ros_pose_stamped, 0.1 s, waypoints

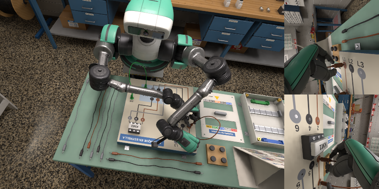R 433 298 87, 59 39 -71, -54 84 1, 10, tips 15 29 124, 15 65 125, 7 44 71, -10 40 65, -22 40 57. L 535 296 88, -47 53 -71, -73 -68 -2, 5, tips 13 -33 124, 16 -62 126, 7 -45 64, -11 -42 56, -22 -42 51. Base. Camera 817 21 875, -55 0 -83, -12 99 7
right_pose: {position: {x: 0.4325, y: 0.2978, z: 0.0870}, orientation: {x: -0.256, y: 0.887, z: 0.114, w: 0.367}}
right_gripper: {position: 0.0104}
right_thumb: {thumb_x: 0.0149, thumb_y: 0.0289, thumb_z: 0.1243}
right_index: {index_x: 0.0150, index_y: 0.0646, index_z: 0.1253}
right_middle: {middle_x: 0.0067, middle_y: 0.0439, middle_z: 0.0708}
right_ring: {ring_x: -0.0097, ring_y: 0.0400, ring_z: 0.0650}
right_little: {little_x: -0.0218, little_y: 0.0397, little_z: 0.0569}
left_pose: {position: {x: 0.5353, y: 0.2958, z: 0.0876}, orientation: {x: -0.848, y: 0.366, z: 0.347, w: 0.164}}
left_gripper: {position: 0.0054}
left_thumb: {thumb_x: 0.0130, thumb_y: -0.0331, thumb_z: 0.1241}
left_index: {index_x: 0.0159, index_y: -0.0623, index_z: 0.1259}
left_middle: {middle_x: 0.0068, middle_y: -0.0447, middle_z: 0.0637}
left_ring: {ring_x: -0.0105, ring_y: -0.0424, ring_z: 0.0565}
left_little: {little_x: -0.0222, little_y: -0.0418, little_z: 0.0510}
base: {forward: 0.0000, left: 0.0000, turn_left: 0.000}

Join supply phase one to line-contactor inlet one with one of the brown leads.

right_pose: {position: {x: 0.4337, y: 0.2982, z: 0.0956}, orientation: {x: -0.266, y: 0.885, z: 0.109, w: 0.366}}
right_gripper: {position: 0.0096}
right_thumb: {thumb_x: 0.0149, thumb_y: 0.0299, thumb_z: 0.1243}
right_index: {index_x: 0.0145, index_y: 0.0642, index_z: 0.1251}
right_middle: {middle_x: 0.0067, middle_y: 0.0441, middle_z: 0.0719}
right_ring: {ring_x: -0.0097, ring_y: 0.0400, ring_z: 0.0651}
right_little: {little_x: -0.0218, little_y: 0.0401, little_z: 0.0584}
left_pose: {position: {x: 0.5340, y: 0.2976, z: 0.0962}, orientation: {x: -0.841, y: 0.381, z: 0.349, w: 0.159}}
left_gripper: {position: 0.0097}
left_thumb: {thumb_x: 0.0140, thumb_y: -0.0299, thumb_z: 0.1241}
left_index: {index_x: 0.0148, index_y: -0.0641, index_z: 0.1259}
left_middle: {middle_x: 0.0068, middle_y: -0.0437, middle_z: 0.0707}
left_ring: {ring_x: -0.0105, ring_y: -0.0404, ring_z: 0.0625}
left_little: {little_x: -0.0212, little_y: -0.0398, little_z: 0.0571}
base: {forward: -0.0005, left: -0.0007, turn_left: 0.000}
